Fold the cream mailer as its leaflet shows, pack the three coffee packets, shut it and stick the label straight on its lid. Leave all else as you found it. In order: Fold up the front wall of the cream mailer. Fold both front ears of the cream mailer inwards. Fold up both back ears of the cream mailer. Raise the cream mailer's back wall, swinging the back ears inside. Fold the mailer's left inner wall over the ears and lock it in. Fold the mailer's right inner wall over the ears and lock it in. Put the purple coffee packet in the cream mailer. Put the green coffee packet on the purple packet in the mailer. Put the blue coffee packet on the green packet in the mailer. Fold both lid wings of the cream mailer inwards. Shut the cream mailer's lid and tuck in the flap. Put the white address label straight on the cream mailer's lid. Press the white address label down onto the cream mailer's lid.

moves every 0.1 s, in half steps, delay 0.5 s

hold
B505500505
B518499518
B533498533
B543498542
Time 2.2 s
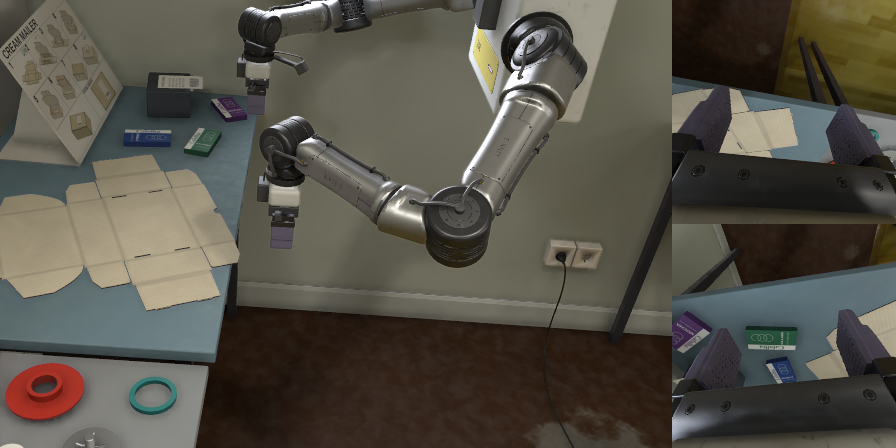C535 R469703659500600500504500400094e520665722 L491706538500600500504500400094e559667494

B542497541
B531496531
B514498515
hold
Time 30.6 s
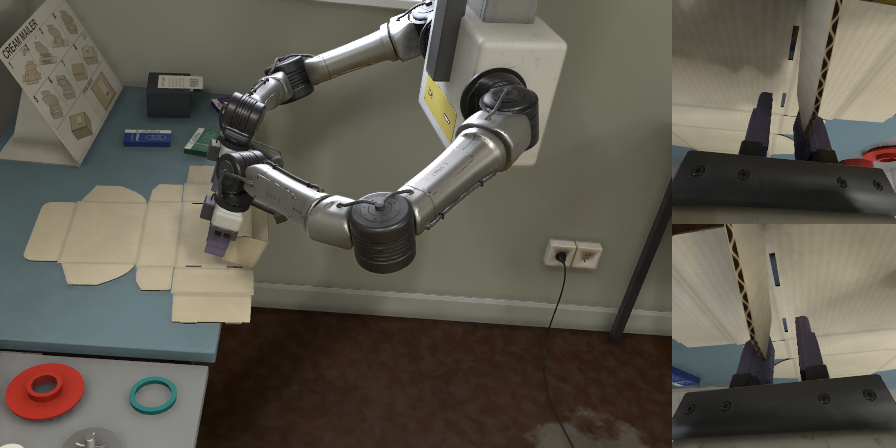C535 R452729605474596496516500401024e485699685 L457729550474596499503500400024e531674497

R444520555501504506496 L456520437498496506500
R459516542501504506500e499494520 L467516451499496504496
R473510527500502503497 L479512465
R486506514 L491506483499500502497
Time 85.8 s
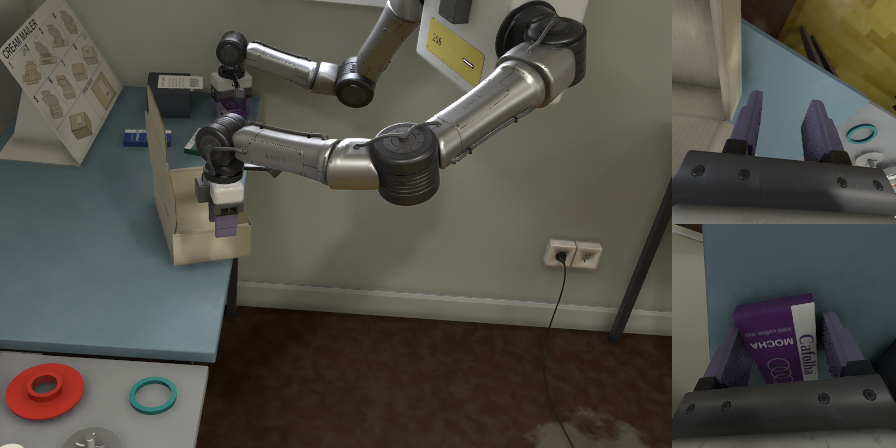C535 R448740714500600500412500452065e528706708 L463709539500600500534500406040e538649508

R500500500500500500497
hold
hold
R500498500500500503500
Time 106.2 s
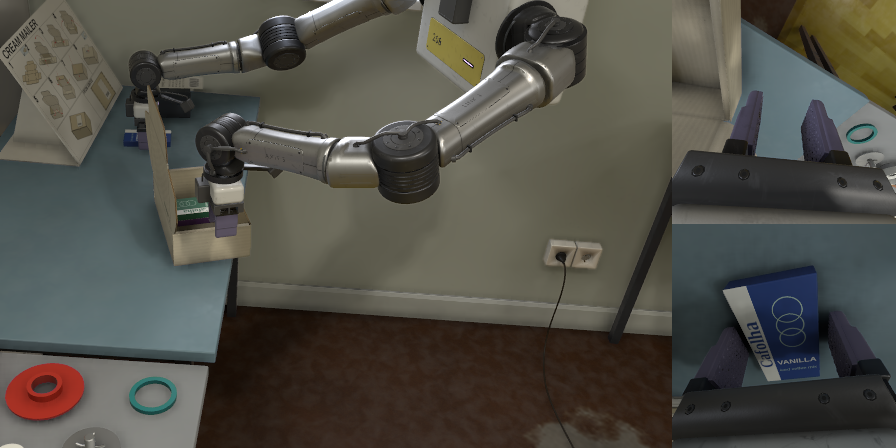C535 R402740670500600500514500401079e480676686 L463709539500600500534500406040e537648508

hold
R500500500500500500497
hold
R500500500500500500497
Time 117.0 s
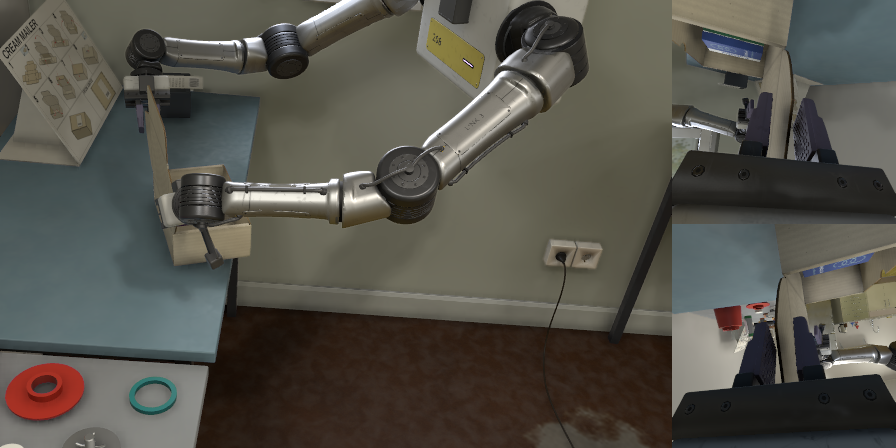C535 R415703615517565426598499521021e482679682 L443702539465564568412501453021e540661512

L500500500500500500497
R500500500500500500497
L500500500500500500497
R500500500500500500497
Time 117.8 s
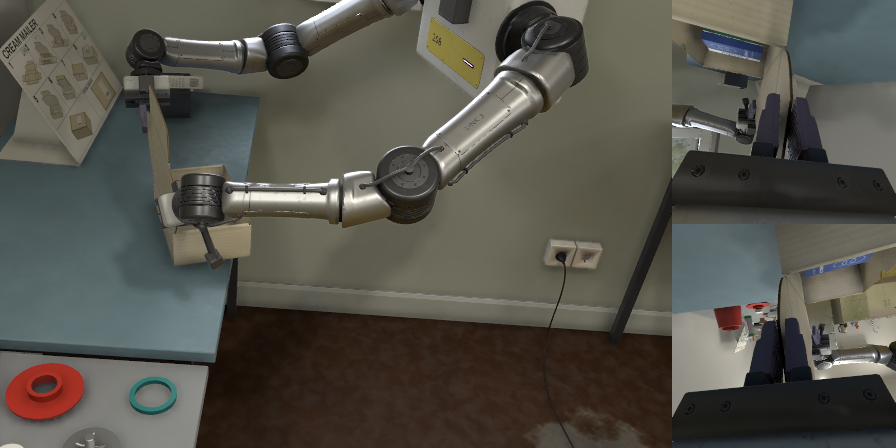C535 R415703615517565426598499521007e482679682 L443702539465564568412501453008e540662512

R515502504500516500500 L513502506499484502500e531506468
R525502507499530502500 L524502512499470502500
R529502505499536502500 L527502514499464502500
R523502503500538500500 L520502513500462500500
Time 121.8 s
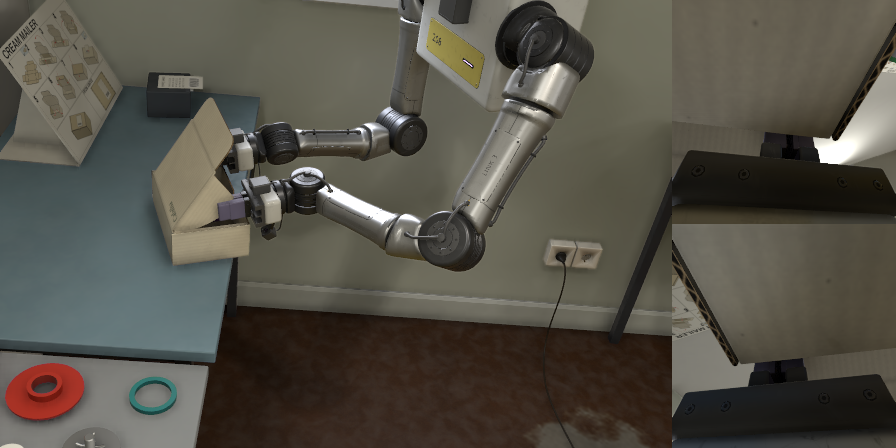C535 R441714609406511469531498405002e555715664 L459713560408510463537502407003e567699530

hold
L506498502
L535490507e520500485
L564484513500502497536e538502474
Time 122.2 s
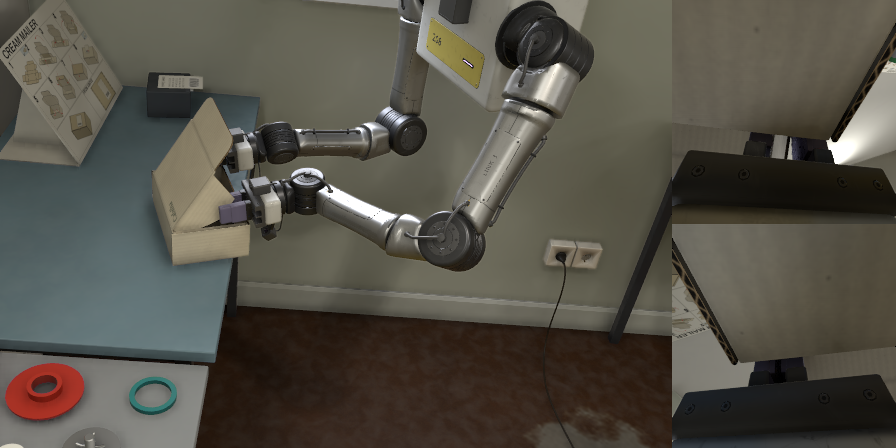C535 R441714609406511469531498405002e555715664 L459714560408510463537503407021e567699530

L563476504494510488500e539492457
L546470491491518480500e530476440
L530462475489522476500e517460427
L523458467487522474500e511446422
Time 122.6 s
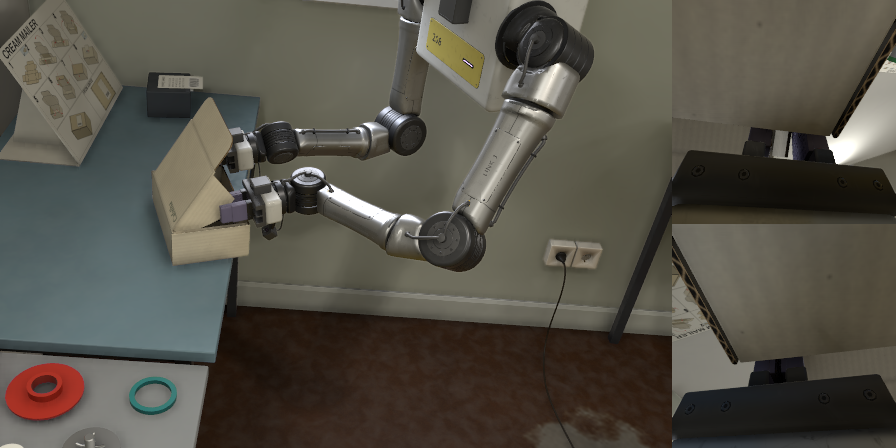C535 R440714609406511468532498405002e555715664 L460713560408510463537503407021e568699530

L518456468487524474500
L511456470488524473500
L503456474488524473500
L495456478487524474500
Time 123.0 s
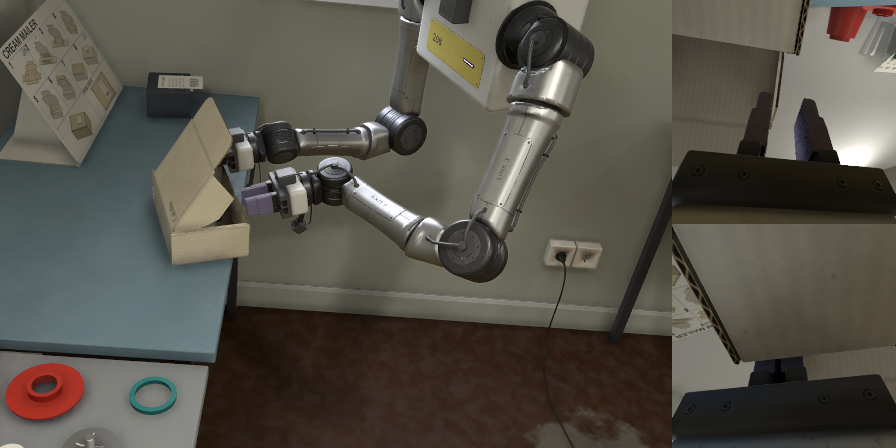C535 R441714609406511469531498405002e555715664 L472708560406519471528495404030e575697520

L485458483487524474500
L474458487488524473500
L465456490488522473500
L462458493488522473500
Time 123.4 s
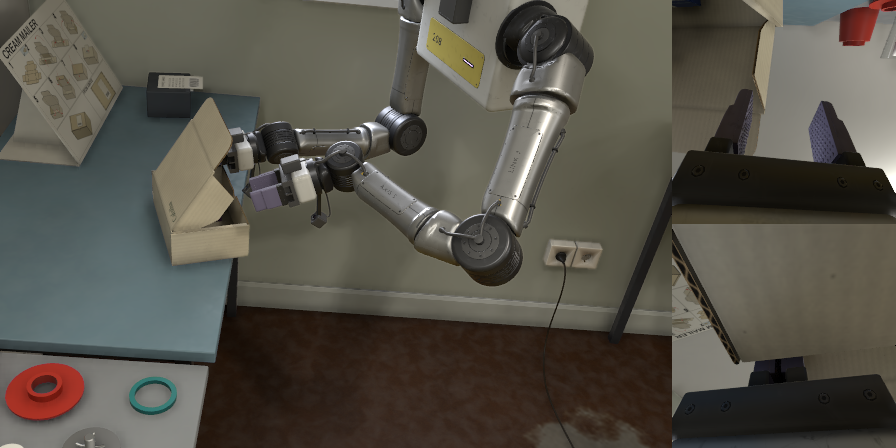C535 R441714609406511469531498405002e555715664 L475698553408535485509482402057e576684504

L460458496488524473500
L458458495487524472500e444416494
L460460496488522473500e445422502
L463462501488522473500e447436512
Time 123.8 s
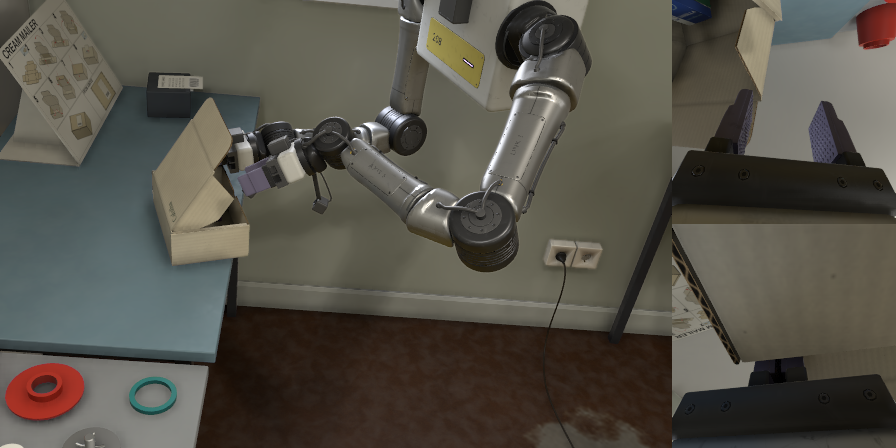C535 R441714609406511469531498405002e555715664 L471689550415552497487473405057e570669495

L466470511488524473500
L468478521488524473500
L472486529488524473500
L474494538488524473500
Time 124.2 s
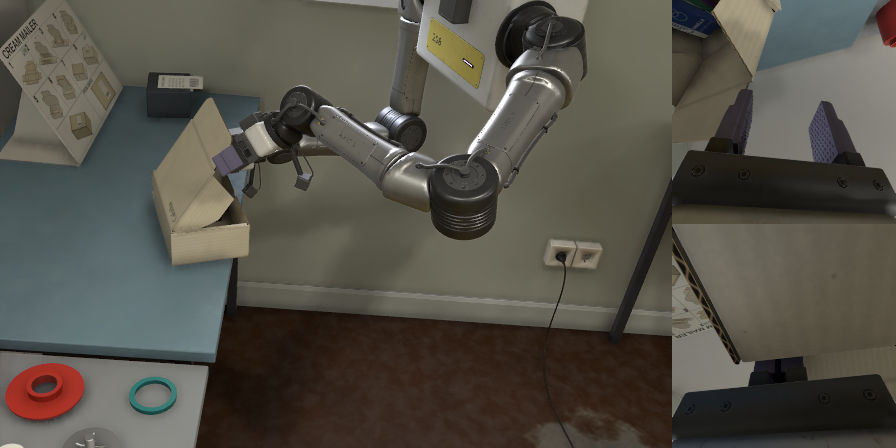C535 R441714609406511469532498405002e555715664 L462679549427568505465469412057e559652492

L478502547488522473500
L482508555488522473500
L484510559487524474500
L483512560487524474500
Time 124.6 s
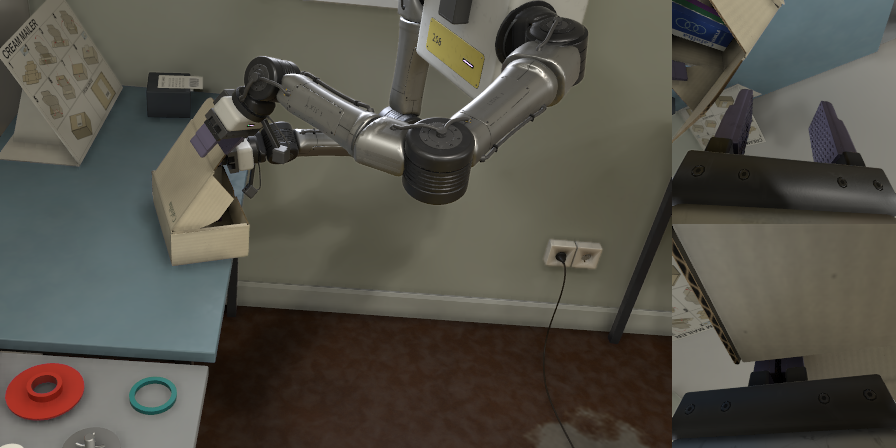C535 R441714609406511469532498405002e555716665 L455673552444582510444471423057e547640496

L483512560487522474500
L483510560487522474500
L484510559487524474500
L485510557487522474500
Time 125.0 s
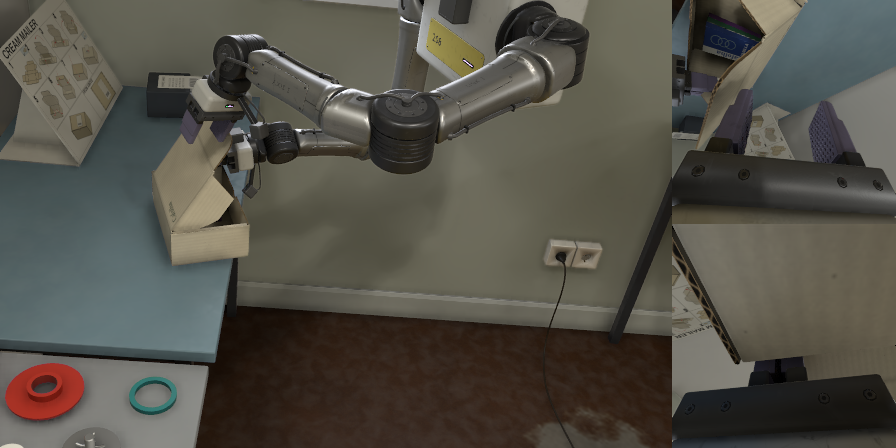C535 R441714609406511468532498405002e555716664 L450674562464593511426478437057e534635507

L487508548489518478500
L491506537492514484500
L495504519496508492500
hold
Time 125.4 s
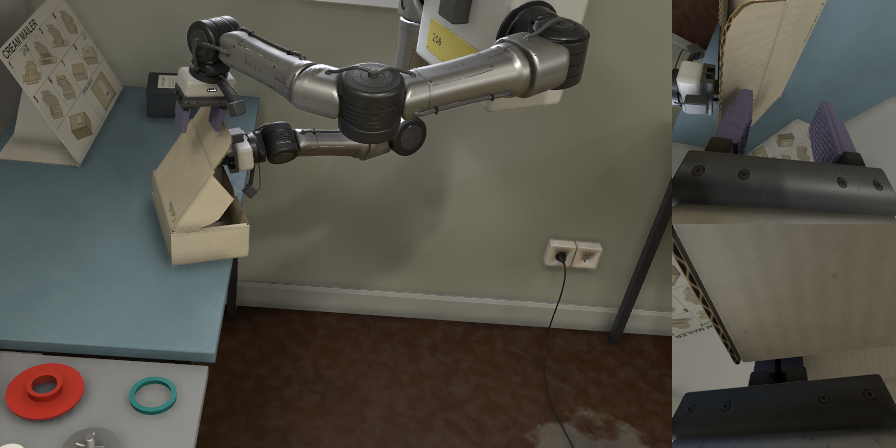C535 R441714609406511468532498405002e555716664 L446676575484599506413489453057e522632524

L500500497500500500500
hold
L500500500
L505506504
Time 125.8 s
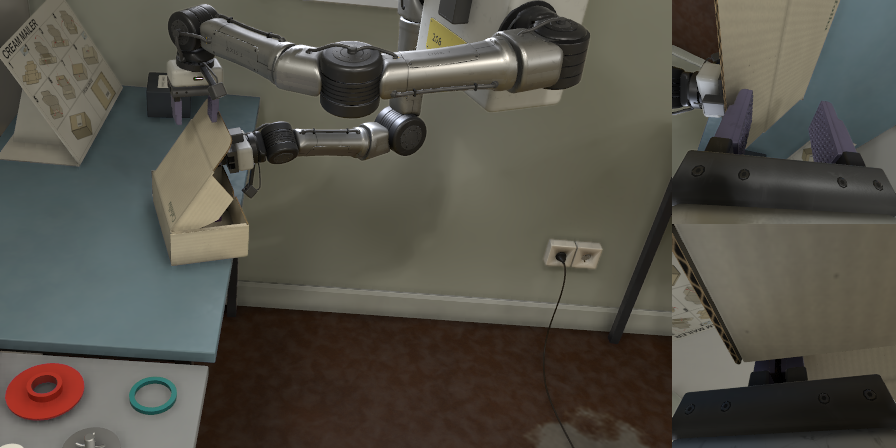C535 R441714609406511469532499405002e555716664 L444678585500600500406500465057e514631541

L512514504500502500500
L518520507e507504485
L522524507
L524532509
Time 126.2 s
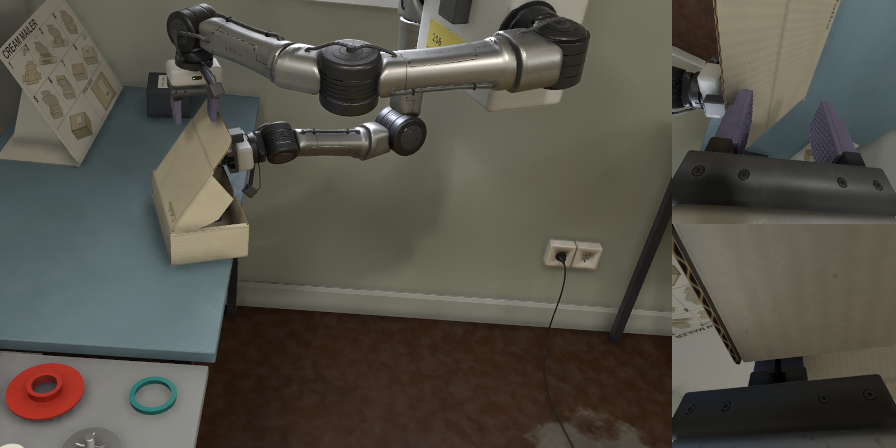C535 R441714609406511469531498405002e555715664 L444678585500600500406500465057e514631543

L524542509
L516550505
L508554503
L498550499
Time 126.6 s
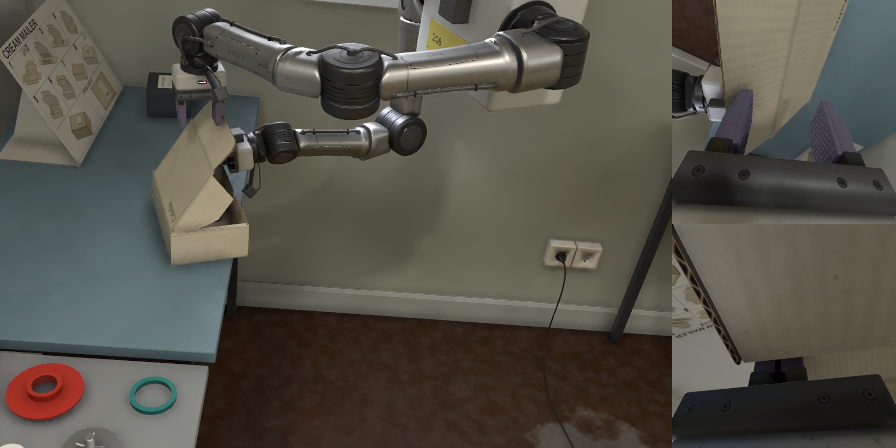C535 R441714609406511469531498405002e555715664 L447681586500600500406500466056e514632541

L491544495
L482538493499500502500
L476536491499500502473
L472528490497500508500
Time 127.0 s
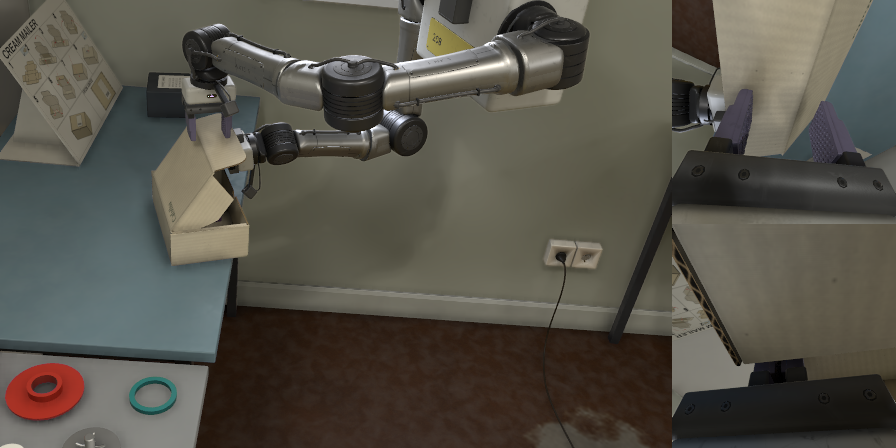C535 R441714609406511469531498405002e555715664 L451689588501600500406501466057e516636539

L472522490496500512500
L481516492496500512500
L491516495497498510500
hold
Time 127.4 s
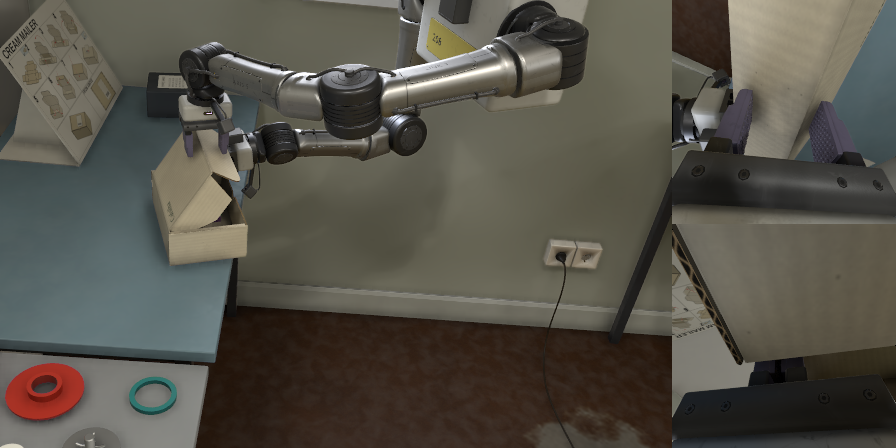C535 R440714609406511469531499405002e555715664 L448697587501600500406501467057e516641541

hold
hold
R503500500498498499510
hold
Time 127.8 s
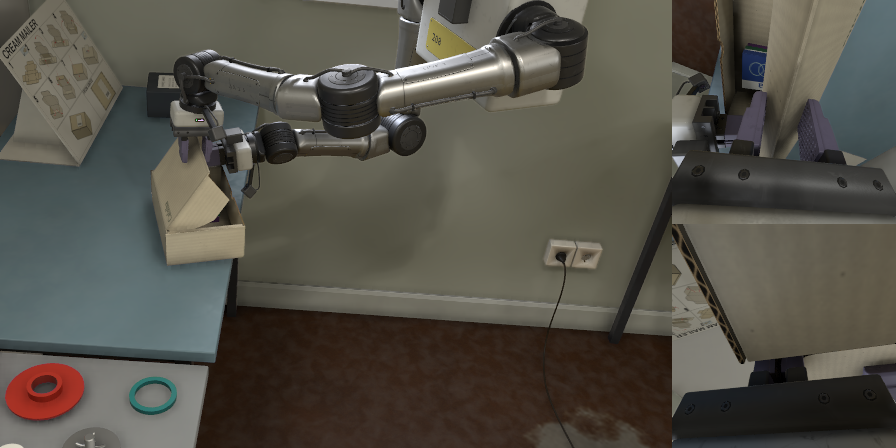C535 R440714609406511469531499405002e555715664 L443700585493600497406492467030e515642544

hold
hold
R502500501500500500500 L502500501500500500500
hold
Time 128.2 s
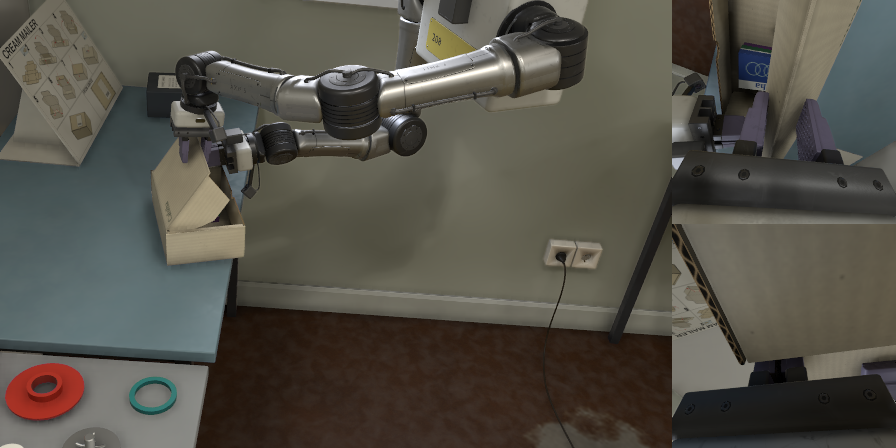C535 R440714609405511469531499405002e555715664 L443700585492600497406491467030e516642544

R500502500 L500500500
hold
hold
hold
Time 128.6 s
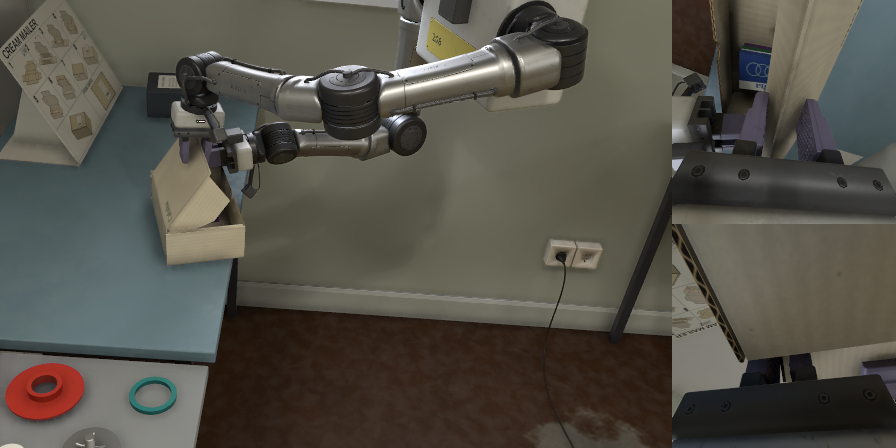C535 R440714609406511469531499405012e555715664 L443701585492600497406491467030e516642544

Re495500506
Re489502517
Re484502523
R501498498 L500506500
